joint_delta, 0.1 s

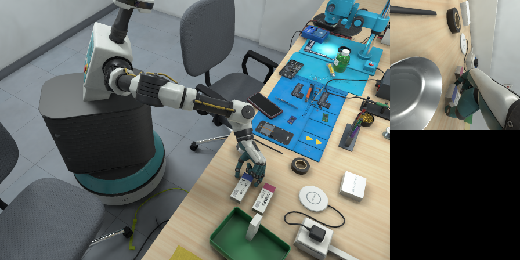R joints -2 126 68 -103 63 -146, 515 -687 14, -45 -46 -77, 71 -71 0, 37, tips 15 11 124, 15 83 126, 6 43 74, -10 41 66, -22 39 60. Torso joints 41. Camera 215 -1191 911, 15 64 -75, 97 -23 -1

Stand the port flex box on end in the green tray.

R499500498501499499498t500503500i500498500m500500500r500500500l500500500
